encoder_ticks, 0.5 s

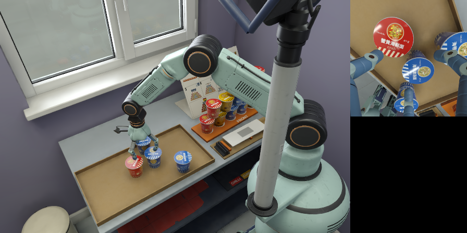R joints -38 51 83 -5 42 105, 460 358 135, 1 -1 -100, 44 -90 1, 91, tips 0 -54 147, 46 27 147, -46 27 146. Torso joints 322. Base. Camera -333 659 1014, 65 -39 -65, -55 -84 -4
1618,2633,2995,1995,2530,3244,91,0,-54,147,46,27,147,-46,27,146,322,0,0,2048

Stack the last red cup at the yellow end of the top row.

1579,2694,2901,2001,2560,3298,91,0,-54,147,46,27,146,-46,27,146,322,0,0,2048
